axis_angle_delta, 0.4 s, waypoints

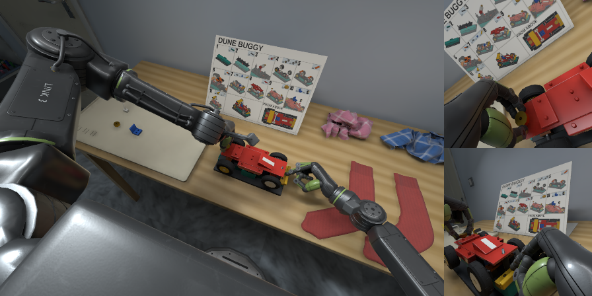R 441 -65 63, -5 85 -53, 89 28 37, 0, tips 21 44 80, 17 48 125, 6 43 75, -10 40 66, -22 39 60. L 445 160 101, -2 1 -100, -100 -8 2, 16, tips 13 -32 124, 24 -63 125, 6 -61 123, -10 -40 59, -21 -40 54. Base. Head 22 55. Camera 88 28 626, 53 22 -82, 38 -93 0

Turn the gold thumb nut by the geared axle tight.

right position: -0.1 0.0 -0.5; rotation: -0.81 0.57 -0.13 0.4; thumb: 0.0 -0.1 -0.1; index: -0.1 0.1 0.0; middle: 0.0 0.0 0.0; ring: 0.0 0.0 0.0; little: 0.0 0.0 0.0
left position: 0.0 -0.2 -0.1; rotation: -0.01 -0.01 -1.00 38.3; gripper: 1.9; thumb: 0.1 0.3 0.0; index: 0.0 -0.3 0.0; middle: 0.1 -0.3 0.0; ring: 0.0 0.1 0.1; little: 0.0 0.0 0.0
base: 0.0 0.0 0.0
